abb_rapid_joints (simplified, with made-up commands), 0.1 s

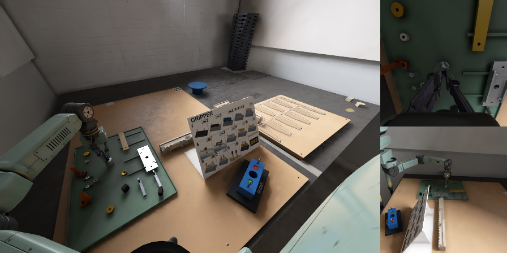R joints -52 95 85 86 86 96 145, 789 95 77, 0 0 -100, 2 -100 0, 7. Torso joints 606. Base. Camera 230 -44 576, 67 -41 -62, -52 -86 0
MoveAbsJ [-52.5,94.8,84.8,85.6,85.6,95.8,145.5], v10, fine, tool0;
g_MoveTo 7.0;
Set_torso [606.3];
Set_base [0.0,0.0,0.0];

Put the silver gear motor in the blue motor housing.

MoveAbsJ [-52.5,95.5,84.2,85.4,84.9,96.4,145.6], v30, fine, tool0;
g_MoveTo 0.0;
